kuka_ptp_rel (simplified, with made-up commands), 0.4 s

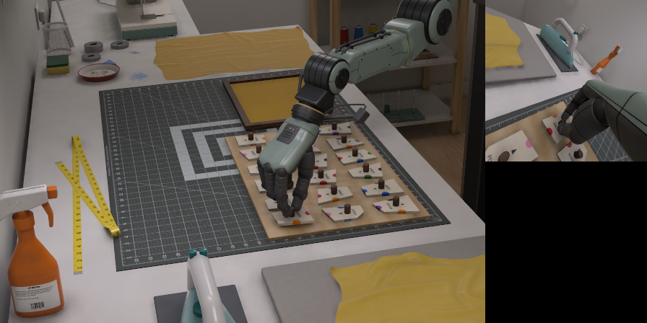R joints -4 38 54 -3 -55 5, 824 61 43, 0 0 -100, 100 -1 0, 0, tips 20 42 148, 22 69 150, 8 53 78, -13 50 69. Torso joints 779. Base. Camera 1790 1010 795, -60 -67 -44, -73 68 -5

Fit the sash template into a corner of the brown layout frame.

PTP_REL {A1 2.37, A2 -4.17, A3 11.91, A4 1.46, A5 -7.55, A6 -2.49}
SET_middle({middle_x 0.0, middle_y 1.0, middle_z -1.6})
SET_ring({ring_x 0.0, ring_y 1.0, ring_z -0.9})
